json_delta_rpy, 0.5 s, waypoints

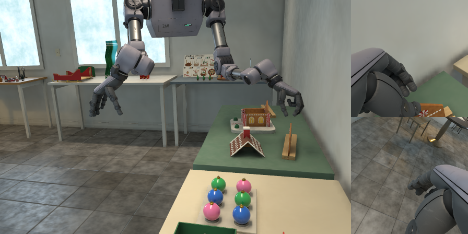R 571 -423 1040, 17 -2 -99, -57 -82 -9, 96, tips 15 -12 123, 26 105 124, 5 106 125, -16 106 122, -40 102 103. L 645 308 975, 30 -14 -94, -66 -74 -10, 17, tips 15 -31 124, 22 -63 125, 5 -63 125, -11 -40 66, -27 -38 59. Base. Camera 1651 -434 1299, -93 24 -26, 26 97 -5

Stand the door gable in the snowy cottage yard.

{"right": {"position": {"x": -0.2, "y": 0.3, "z": -0.2}, "rotation": {"roll": 0.1, "pitch": 0.0, "yaw": 0.0}}, "left": {"position": {"x": 7.5, "y": 1.0, "z": -16.7}, "rotation": {"roll": -0.4, "pitch": -0.8, "yaw": 5.6}, "thumb": {"thumb_x": 0.0, "thumb_y": 0.1, "thumb_z": 0.0}, "index": {"index_x": 0.2, "index_y": 0.0, "index_z": 0.0}, "ring": {"ring_x": -0.1, "ring_y": -0.1, "ring_z": -0.1}, "little": {"little_x": -0.3, "little_y": 0.1, "little_z": 0.1}}, "base": {"forward": -0.1, "left": 0.1, "turn_left": 0.0}}
